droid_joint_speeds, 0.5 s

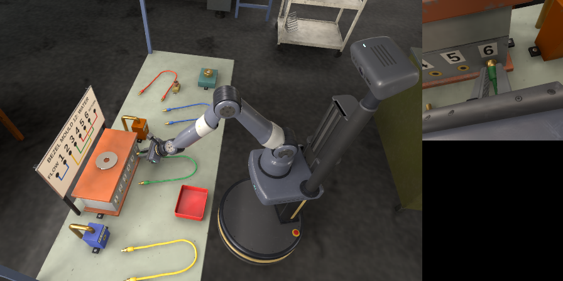R joints 8 52 85 -128 16 -52, 695 -138 901, 74 -33 -59, -30 -94 15, 15. Torso joints 503. Base. Camera 523 639 1975, -13 -60 -79, -99 16 4

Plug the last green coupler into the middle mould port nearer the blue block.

[0.00, -0.01, 0.01, 0.02, -0.01, -0.03, 0.71, 0.000, -0.002, 0.000, 0.001]
